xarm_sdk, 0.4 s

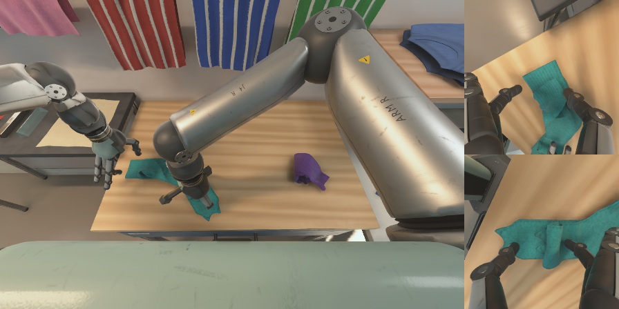R 322 110 832, 4 3 -100, 75 66 5, 74, tips 0 -47 145, 23 101 131, 0 45 147, -23 101 130. L 429 366 860, -2 0 -100, 87 -49 -2, 68, tips 0 45 145, 23 -101 131, 0 -41 147, -23 -100 132. Base. Head 0 57. Camera 124 3 1390, 54 0 -84, 0 -100 0
right.set_servo_cartesian([322.3, 110.4, 832.0, 176.9, 0.3, 131.2])
right.set_gripper_position(502)
right.move_thumb(0.0, -46.9, 145.2)
right.move_index(23.0, 100.6, 131.0)
right.move_middle(0.0, 45.3, 146.9)
right.move_ring(-23.0, 101.2, 130.5)
left.set_servo_cartesian([429.3, 366.5, 860.1, -179.1, 0.5, 60.4])
left.set_gripper_position(461)
left.move_thumb(0.0, 45.5, 145.0)
left.move_index(23.0, -100.9, 130.8)
left.move_middle(0.0, -40.5, 146.7)
left.move_ring(-23.0, -99.5, 131.9)
base.move(0.0, 0.0, 0.0)
head.move(0.1, 57.4)

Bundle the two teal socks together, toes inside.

right.set_servo_cartesian([320.5, 110.2, 830.8, 177.1, 0.3, 131.9])
right.set_gripper_position(501)
right.move_thumb(0.0, -46.8, 145.3)
right.move_index(23.0, 103.6, 128.0)
right.move_middle(0.0, 45.2, 147.0)
right.move_ring(-23.0, 103.1, 129.4)
left.set_servo_cartesian([429.1, 372.3, 855.0, -178.8, 0.2, 75.5])
left.set_gripper_position(383)
left.move_thumb(0.0, 39.1, 145.0)
left.move_index(23.0, -102.0, 128.8)
left.move_middle(0.0, -34.7, 146.7)
left.move_ring(-23.0, -102.3, 129.3)
base.move(0.0, -0.1, 0.0)
head.move(0.1, 57.3)
